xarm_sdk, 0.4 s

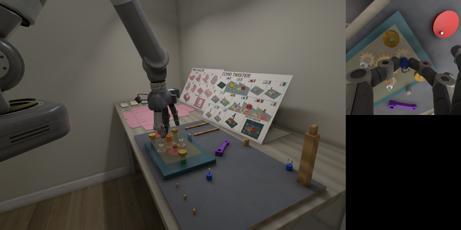R 469 -147 86, 5 1 -100, 96 27 5, 11, tips 0 -17 174, 30 95 176, 0 18 178, -30 95 176. Base. Camera -63 -547 374, 79 52 -32, 53 -85 -8
arm.set_servo_cartesian([468.7, -147.5, 85.9, 177.3, 0.4, 105.8])
arm.set_gripper_position(63)
arm.move_thumb(0.0, -16.8, 173.6)
arm.move_index(30.3, 95.1, 175.7)
arm.move_middle(0.0, 17.8, 177.8)
arm.move_ring(-30.3, 95.3, 176.0)
base.move(0.0, 0.0, 0.0)

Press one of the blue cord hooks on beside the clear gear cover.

arm.set_servo_cartesian([468.8, -147.4, 84.2, 177.3, 0.3, 105.9])
arm.set_gripper_position(108)
arm.move_thumb(0.0, -21.4, 173.3)
arm.move_index(30.3, 95.9, 175.3)
arm.move_middle(0.0, 22.1, 177.9)
arm.move_ring(-30.3, 95.0, 176.1)
base.move(-0.1, 0.0, 0.0)
